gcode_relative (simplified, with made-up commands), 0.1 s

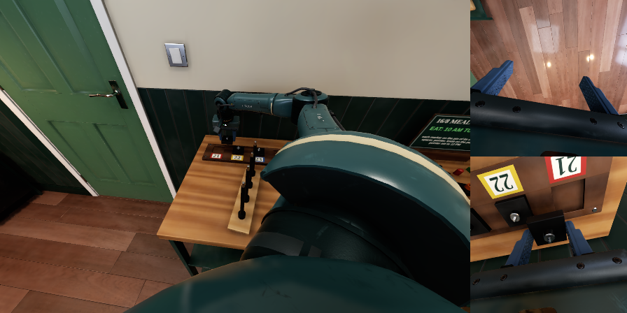R 496 -558 79, 14 -21 -97, 86 50 1, 54. L 291 438 221, 0 0 -100, -12 99 0, 110. Base. Head -53 40. Camera 81 -68 501, 46 -61 -64, -80 -60 0

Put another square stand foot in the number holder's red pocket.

T1 G91 G1 X7.4 Y10.4 Z-6.9 A0.0 B0.0 C0.0 S40.4
